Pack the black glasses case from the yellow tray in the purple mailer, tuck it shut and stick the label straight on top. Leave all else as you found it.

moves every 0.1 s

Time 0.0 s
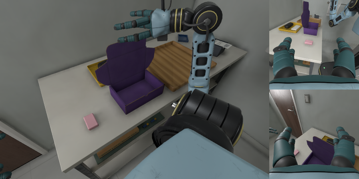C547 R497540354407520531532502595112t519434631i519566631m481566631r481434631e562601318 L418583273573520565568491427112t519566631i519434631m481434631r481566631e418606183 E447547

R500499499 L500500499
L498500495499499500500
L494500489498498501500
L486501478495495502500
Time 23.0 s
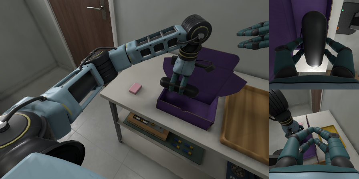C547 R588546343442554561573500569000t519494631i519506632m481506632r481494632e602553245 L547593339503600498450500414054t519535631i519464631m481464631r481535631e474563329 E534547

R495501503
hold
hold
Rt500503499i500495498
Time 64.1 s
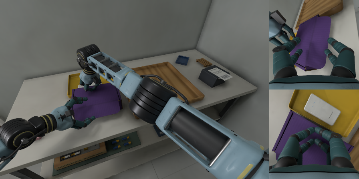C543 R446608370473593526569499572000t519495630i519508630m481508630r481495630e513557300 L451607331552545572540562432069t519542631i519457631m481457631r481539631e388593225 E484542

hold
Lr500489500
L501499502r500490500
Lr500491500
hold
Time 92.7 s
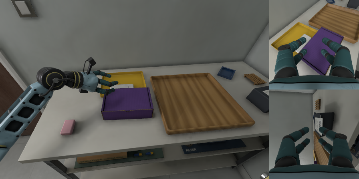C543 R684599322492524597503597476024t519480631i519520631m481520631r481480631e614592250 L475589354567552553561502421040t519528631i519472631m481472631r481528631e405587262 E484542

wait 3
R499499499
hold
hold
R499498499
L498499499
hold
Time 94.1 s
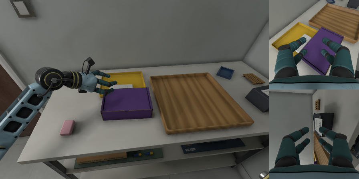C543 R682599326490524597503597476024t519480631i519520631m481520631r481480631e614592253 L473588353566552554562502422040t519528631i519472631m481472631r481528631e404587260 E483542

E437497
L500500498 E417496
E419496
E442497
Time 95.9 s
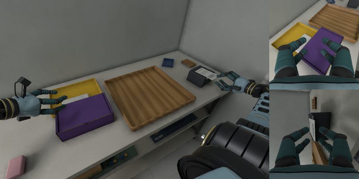C542 R626610395455524586511597479024t519480631i519520631m481520631r481480631e593594296 L428589333541552575587502451040t519528631i519472631m481472631r481528631e399588221 E461541

R487506515
R489503514t500505500i500495500m500495500r500505500
R491501510t500505500i500495500m500495500r500505500
R493500507t500505500i500495500m500495500r500505500
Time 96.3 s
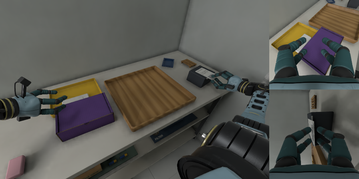C542 R622612399455524586511597479013t519486631i519515631m481515631r481485631e592593299 L428589333541552575587502451040t519528631i519472631m481472631r481528631e399588221 E461541

R496500504t500505500i500495500m500495500r500505500
Rt500505500i500495500m500495500r500505500
Rt500505500i500495500m500495500r500505500
Rt500505500i500495500m500495500r500505500
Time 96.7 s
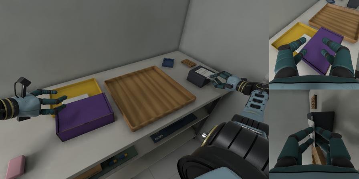C542 R622612401455524586511597479001t519492632i519509631m481509631r481491631e591593300 L428589333541552575587502451040t519528631i519472631m481472631r481528631e399588221 E461541

R499499499t500500499i500495500m500495500r500505500
Rt500504498i500495498m500495498r500506498
Rt500510495i500487493m500487493r500514493
Rt500516492i500480488m500480488r500522487
Rt500516492i500479487m500480488r500523486
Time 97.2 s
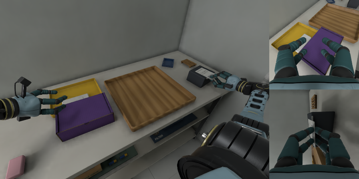C542 R621612401455524586511597479000t519494631i519505630m481505630r481493631e591593300 L428589333541552575587502451040t519528631i519472631m481472631r481528631e399588221 E461541

hold
Rt500514493
Rr500521487
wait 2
R500497498
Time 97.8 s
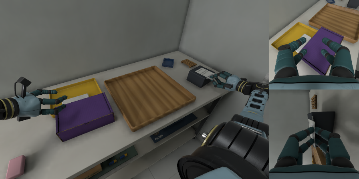C542 R621612401455524586511597479000t519494630i519505630m481505630r481494630e591593300 L428589333541552575587502451040t519528631i519472631m481472631r481528631e399588221 E461541

R501494497
R501488496e501500501
R502482494500499500500e500499500
R503475493
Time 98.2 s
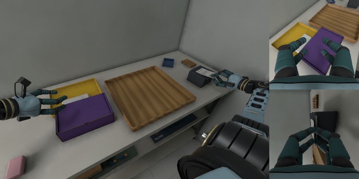C542 R622608400455524586512597479000t519494630i519505630m481505630r481494630e591594300 L428589333541552575587502451040t519528631i519472631m481472631r481528631e399588220 E461541

R502469492
R495465491500497500500
R486463490500495500500
R471464487500491499500
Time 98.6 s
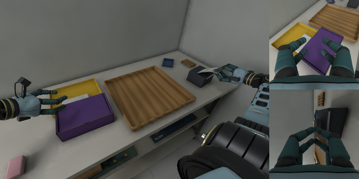C542 R620597397452525584512597479000t519494630i519505630m481505630r481494630e592594298 L428589333541552575587502451040t519528631i519472631m481472631r481528631e399588221 E461541

R458468485501488499500
R446475482501486499500
R440481481501484499500e488519492
R437486480500484499500e486519492
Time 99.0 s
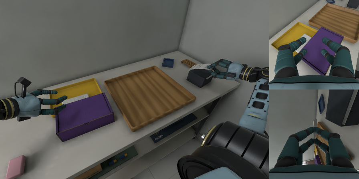C542 R605590393442525577517597481000t519494630i519505630m481505630r481494630e590599294 L428589333541552575587502451040t519528631i519472631m481472631r481528631e399588221 E461541

R436488480500483499500
R436490479500483500500
R435492479501483500500
R435493479501483500500
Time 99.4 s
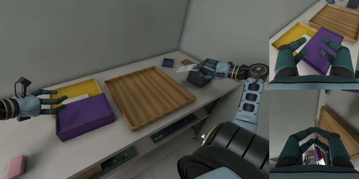C542 R580586385428526564522596485000t519494630i519505630m481505630r481494630e586605291 L428589333541552575587502451040t519528631i519472631m481472631r481528631e399588221 E461541

R435493480501484499500
R435494480500484499500e487511498
R435495479500484499500
R435496479500483499500
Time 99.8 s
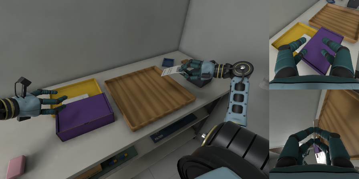C542 R559585379418528551526596489000t519494630i519505630m481505630r481494630e582609289 L428589333541552575587502451040t519528631i519472631m481472631r481528631e399588221 E461541

R435496479500483499500
R435497479500483500500
R434497479500484500500
R434498480501484500500
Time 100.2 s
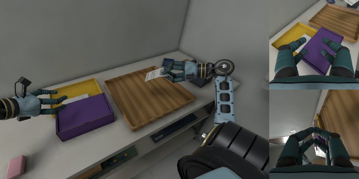C542 R537584372411529535528596493000t519494630i519505630m481505630r481494630e579611290 L428589333541552575587502451040t519528631i519472631m481472631r481528631e399588221 E461541

R434498480501484499500e487503509
R435499480501484499500e486502512
R435499480500484499500e486501514
R435500479500484499500e487500515
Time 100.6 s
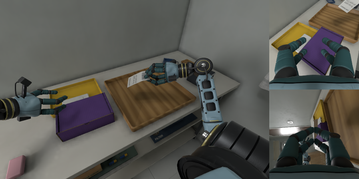C542 R515584365406530518531595499000t519494630i519505630m481505630r481494630e575612293 L428589333541552575587502451040t519528631i519472631m481472631r481528631e399588221 E461541

R435500479500484499500e486499517
R435500479501484499500e484498519
R435501479500485499500e481497521
R435502479500485499500e478496522
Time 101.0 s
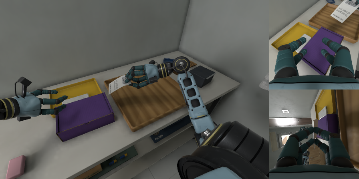C542 R493585359405532501532595504000t519494630i519505630m481505630r481494630e570611299 L428589333541552575587502451040t519528631i519472631m481472631r481528631e399588221 E461541

R435503479500485499500e474496522
R435504479501484499500e470495522
R436505479501485499500e466495521
R438507479501485499500e464495519
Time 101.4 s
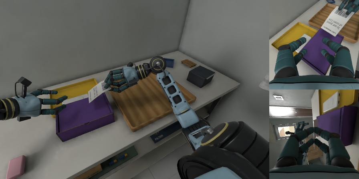C542 R472586351407533484532594510000t519494630i519505630m481505630r481494630e561610306 L428589333541552575587502451040t519528631i519472631m481472631r481528631e399588221 E461541

R443508480500487499500e464496516
R454509483500489500500
R467507488500492500500i500481489r500522487
R482504493
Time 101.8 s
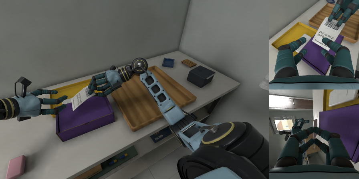C542 R457589346410534473531594514000t519494630i519505630m481505630r481494630e551608310 L428589333541552575587502451040t519528631i519472631m481472631r481528631e399588221 E461541

hold
R498500498
hold
hold
hold
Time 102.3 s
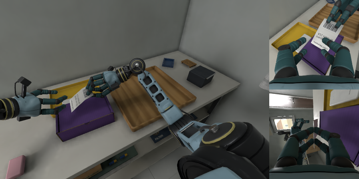C542 R456589346410534472531594514000t519494630i519505630m481505630r481494630e549608311 L428589333541552575587502451040t519528631i519472631m481472631r481528631e399588221 E461541

L500499499
R501500499
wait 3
R499504499501500499500
R497508498502500497500
R494516496503500494500 L502502499
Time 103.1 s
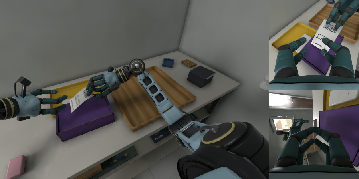C542 R455591346410535472532594515000t519494630i519505630m481505630r481494630e549608311 L428589333541552575587502451040t519528631i519472631m481472631r481528631e399588221 E461541

R493521495504500492500 L503505500
R494525495505500489500 L507511502
R496526497507500487500 L510516504
R498524498508500485500 L513522505
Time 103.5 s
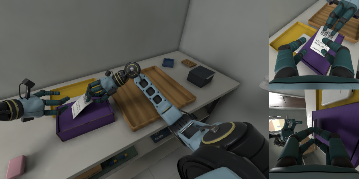C542 R454598345414544474540590519000t519494630i519505630m481505630r481494630e550607311 L429591334541552575587502451040t519528631i519472631m481472631r481528631e400589221 E461541

R500521499508500483500 L514525505
R501518499508500483500 L515526505
R502515500508501483500 L514525505
R501511499507500486500e494492508 L512524504
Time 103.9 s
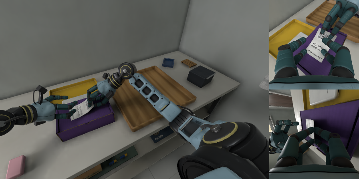C542 R453606345424561479556578527000t519494630i519505630m481505630r481494630e550604315 L434599336541552575587502451040t519528631i519472631m481472631r481528631e403592222 E461541

R501507499506500490500e493495505 L509521503
R500503499503500494500 L506517502
Rt500513493m500482489r500522486 L504513500
L503508500
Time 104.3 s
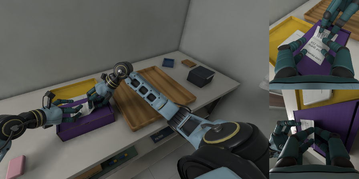C542 R454608345432571483565570531000t519494630i519505630m481505630r481494630e548603316 L437607337541552575587501451040t519528631i519472631m481472631r481528631e405595222 E461541

Rt500510495i500485492m500486492r500517490 L501505499
Rt500503499i500495498m500495498r500506498
Rt500499500i500501500m500501500r500499500 Lm500502501
Rt500497500i500503500m500503500r500497500
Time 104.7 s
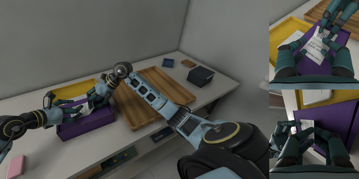C541 R454608345432571483565570531000t519494630i519505630m481506630r481494631e548603316 L437607338541552575587502451040t519528631i519472631m481471631r481527631e405595222 E461541

Rt500495500i500505500m500505500r500495500 Lr500501501
Rt500492500i500509500m500508500r500492500 Lr500501501
Ri500510500
Ri500509500r500496500 Lm500502500
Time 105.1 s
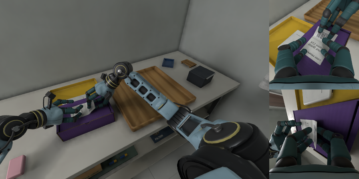C541 R454608345432571483565570531011t519486630i519513631m481513630r481487631e548603317 L437607338541552575587502451040t519528631i519472631m481471631r481528631e405595222 E461541

Ri500506500
Lr500502500
Rm500501501
Lm500502500
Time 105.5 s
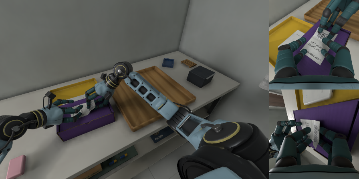C541 R453608345432571483565570531017t519485631i519518631m481514630r481485631e548603317 L437607338541552575587502451040t519528631i519472631m481471631r481528631e405595222 E461541

Ri500501501
Ri500500501 Lm500502500
Ri500499501m500502501
Rt500500501 L501506500m500503500
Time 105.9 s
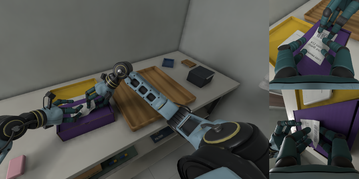C541 R454608345432571483565570531017t519485631i519518631m481514631r481485631e548603317 L437607338541552575587502451040t519528631i519472631m481471631r481528631e405595222 E461541

Lr500502501
R501499500i500498500
R503498500 L501507500
R505495501i500498500m500502501
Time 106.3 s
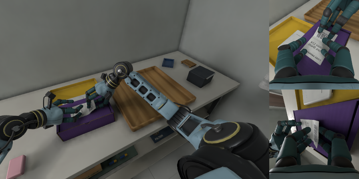C541 R454608345432571483565570531016t519484631i519516632m481515631r481485631e548603317 L437607338541551575587502451040t519528631i519472631m481472631r481528631e405595223 E461541

R508492502m500501500
R514488504 L502506499
R520483506i500498499m500499500 L501504499
R527479507i500497498 L501501499r500499500
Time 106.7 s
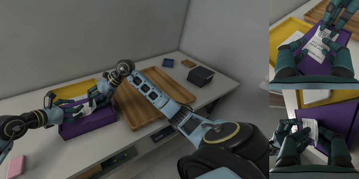C541 R457606346432571482565570531017t519484631i519518633m481516631r481485631e550602317 L438607338542551575587502451040t519528631i519472631m481475631r481531632e405595223 E461541

R533475506 L502496500m500498500r500498500
R539474502 L509492504m500498500r500496500
R542475497i500500499m500500499 L518490508m500497500r500496500
R544477493i500501500e528496496 L523494510r500498499
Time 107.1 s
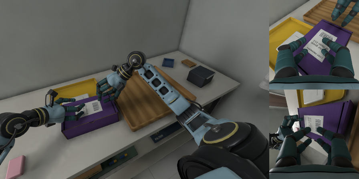C542 R469597347432571483565570530014t519484631i519514631m481515632r481485631e558600317 L440605339541552575587501451040t519528631i519472631m481473631r481529632e406594224 E461541

R546480490e528498493 L524501509
R545484488t500489499i500512500m500512500r500488500e528499490 L519507507
R543487486t500477499i500524500m500523500r500476500e527500488 L511509504
R539489486t500474499i500527500m500527500r500473500e528498487 L505508501
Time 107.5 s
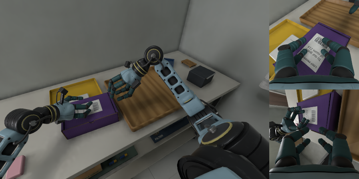C542 R484592343431571483565570531032t519475631i519523631m481523631r481477631e568599314 L447607342541552575587502451040t519528631i519472631m481472631r481528631e408595228 E461541

R535492486t500481500i500520500m500520500e530494488 L501504499
R528494489t500491500e527492491 L501500499
R519497492e519494493 L502496500
R510498495 L505493502
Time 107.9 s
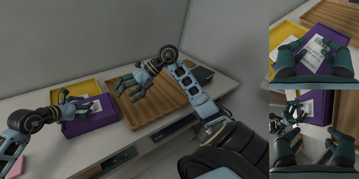C542 R494589340432571483565570531069t519457631i519542631m481542631r481458631e576598310 L447607342541552575587502451040t519528631i519472631m481471631r481528631e409595228 E461541

L510491504
L512495504
R501499498 L512502504
L509508503
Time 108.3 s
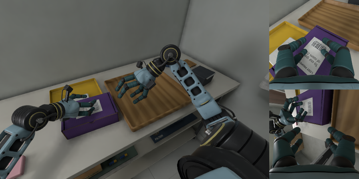C542 R495589339432571483565570531069t519457631i519543631m481543631r481457631e577598310 L451606344541552575587502451040t519528631i519472631m481472631r481528631e410594230 E461541

L505510501
hold
L500500498
L498492498
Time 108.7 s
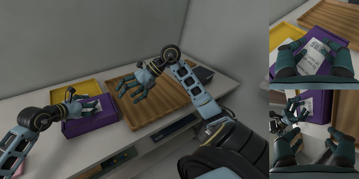C541 R495589339432571483565570531069t519457631i519543631m481543631r481457631e577598310 L452607345541552575587502451040t519528631i519472631m481471631r481528631e411595231 E461541

L495482496
L488470493
L479464489
L469462485t500512500i500488500m500488500r500513500e484488493
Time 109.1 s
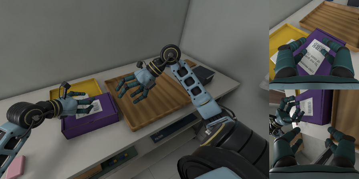C542 R495589339432571483565570531069t519457631i519543631m481543631r481457631e577598310 L449600343541552575587502451040t519528631i519472631m481472631r481528631e408592230 E461541

L462465481t500515500i500485500m500485500r500515500
L458469474
L457474467
L460480460
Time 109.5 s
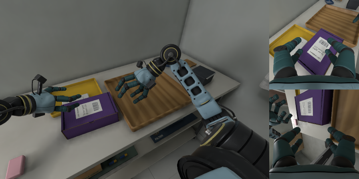C542 R495589339432571482565570531069t519457631i519543631m481543631r481457631e577598310 L437590337541552575587502451066t519542631i519459631m481459631r481541631e401588224 E461541

L464485456
L471490459
L479494466
L487497477
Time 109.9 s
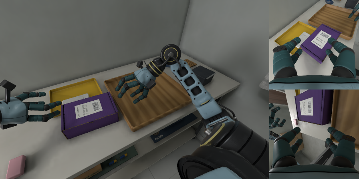C542 R495589339432571483565570531069t519457631i519543631m481543631r481457631e578598310 L426585324541552575587502451069t519543631i519457631m481457631r481542631e395587212 E461541

hold
hold
hold
hold
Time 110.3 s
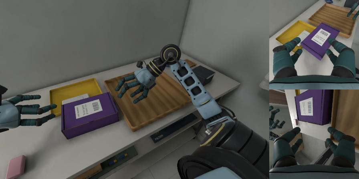C542 R495589339432571483565570531069t519457631i519543631m481543631r481457631e578598310 L423584320541552575587502451069t519543631i519457631m481457631r481542631e394587209 E461541

L506502503t500487500i500512500m500512500r500488500
L513504509
L526508519t500488500i500512500m500512500r500488500
L537510528500501500500i500505500m500505500r500495500
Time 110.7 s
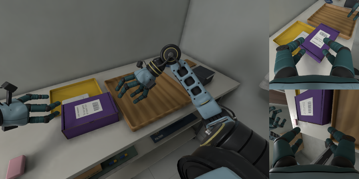C541 R495589339432571483565570531069t519457631i519543631m481543631r481457631e578598310 L428586324541552574587501451046t519530631i519468631m481468631r481531631e395588212 E461541

L546512535t500497500i500505500m500505500r500496500
L551513538t500496499i500506499m500506499r500494499e525505542
L553516538500501500500t500499500i500503500m500503500r500498500e529506541
L551519537501501500500t500494499i500509498m500509498r500491498
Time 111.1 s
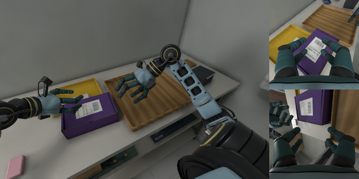C542 R495589339432571483565570531069t519457631i519543631m481543631r481457631e578598310 L445591337543553574586501449038t519527630i519473631m481473631r481527631e403590225 E461541

L544526532501501500500t500501500i500499500m500500501r500501500
L535532526501501500500
L524534516t500503501m500496501r500504501
L514532508r500502501
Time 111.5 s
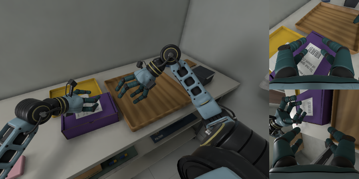C542 R495589339432571483565570531069t519457631i519543631m481543631r481457631e577598310 L455600345544552573585501448038t519528630i519473631m481473631r481527630e411592233 E461541

L506526503
L502519500
L501511498
L501505496
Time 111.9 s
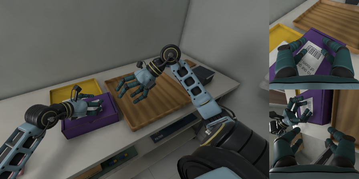C542 R495589339432571483565570531069t519457631i519543631m481543631r481457631e577598310 L457607346543552574586502448040t519528631i519472631m481471631r481528631e413594233 E461541

L500504491
L500504486m500502500
L499503481
L500503477m500504500
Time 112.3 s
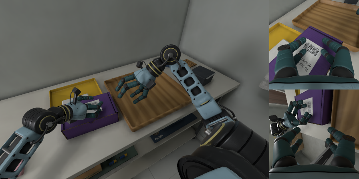C542 R495589339432571483565570531069t519457631i519543631m481543631r481457631e577598310 L457607343543551574586503448040t519528631i519472631m481469631r481527631e411596231 E461541

L500503476r500501500
L501503475m500505499
L501502476
L501502478m500505499
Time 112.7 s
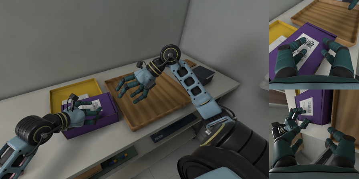C542 R495589339432571483565570531069t519457631i519543631m481543631r481457631e577598310 L458607335543551574586503448040t519528631i519472631m481471631r481528631e409598225 E461541

L501500482
L500497487m500504500
L498490490
L495481493m500502500e496496500
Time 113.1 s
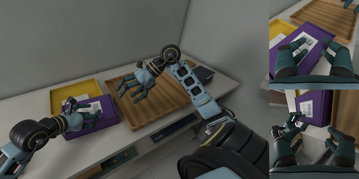C542 R495589339432571483565570531069t519457631i519543631m481543631r481457631e577598310 L458606330543552574586502448040t519528631i519472631m481475631r481528631e407598221 E461541

L488470492m500498500e492491500
L480464490t500506500i500494500m500491500r500506500e488487498
L469462486t500515500i500485500m500482500r500515500e483484492
L461464482
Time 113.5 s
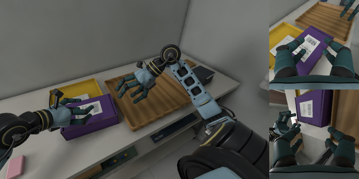C542 R495589339432571483565570531069t519457631i519543631m481543631r481457631e577598310 L450595327543552574586501448056t519537631i519465631m481465631r481535631e403595220 E461541

L455469476
L452474471
L453481467
L457485466
